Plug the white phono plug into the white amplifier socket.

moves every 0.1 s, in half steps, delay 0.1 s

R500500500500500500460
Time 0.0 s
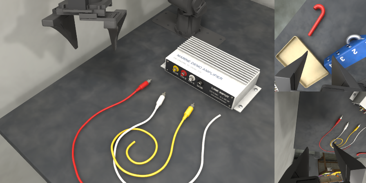C548 R477603371493593464599503490075 L590605264480597485513518598075

R512500496500504500460
R533502488498508501470
R562504477498514501500
R591508466497520502500
R610518457496526501500
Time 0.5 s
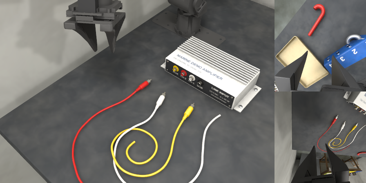C548 R484603368491593464599503484032 L590605264480597485513518597075

R618532454496528501500
R609556460496528501500
R595580468498528501500
R568590481498526501500
R541582488497520500500
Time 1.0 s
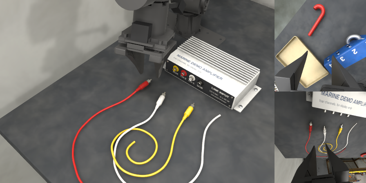C548 R506614360483592465593503465032 L590605264480597485513518598075

R518560494497512500500
hold
R504516502
hold
hold
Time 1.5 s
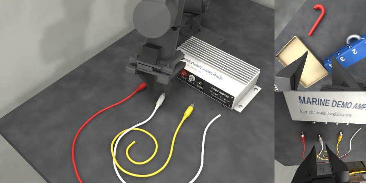C548 R509623358481592465591503458032 L590605264480597485513518597075

R502508499
R505516496500500503500
R505524496
R505528496498500504490
R503530498
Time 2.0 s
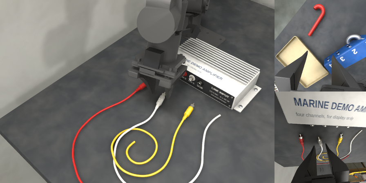C548 R510625358480591464591503458032 L590605264480597485513518597075

R502528499498498504500
R500522500
R500514500
R500508500498498501478
hold
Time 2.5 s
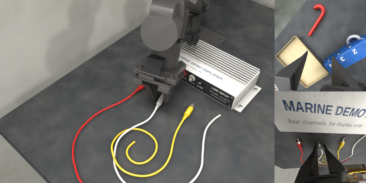C548 R510629358479590463591504458012 L590605264480597485513518597075

R501508502501498502500
hold
hold
R507488503500510500500
R515470504500522500500
R529462506500532500500
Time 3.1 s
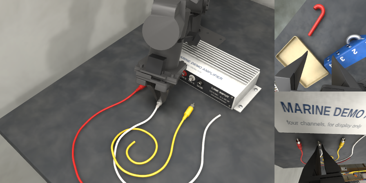C548 R511628358478590463590505456010 L590605264480597485513518597075

R542466507498538501500
R546480516498536501500
R541492522498532501500
R529498519498522501500
R518502514
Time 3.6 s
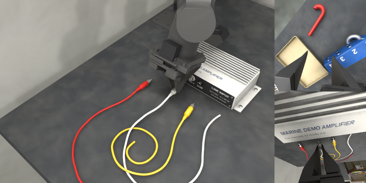C548 R519623361469590470576505435010 L590605264480597485513518598075

R509502509
hold
hold
R504500502502502499500
R508500501
R510500503
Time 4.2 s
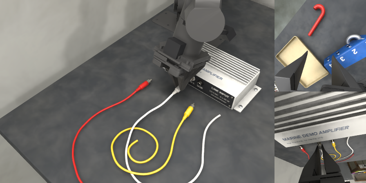C548 R521624362469590471574504433010 L590605264480597485513518597075

R509500506
R507498507
R506498508
R507498510
R508500511503500500500
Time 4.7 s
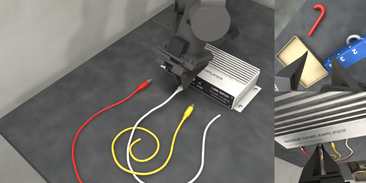C548 R523623363468590471574504432010 L590605264480597485513518597075

R509500513
R509500513
R507500510502500499500
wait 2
R519510536514496492500
R533518565527494486500
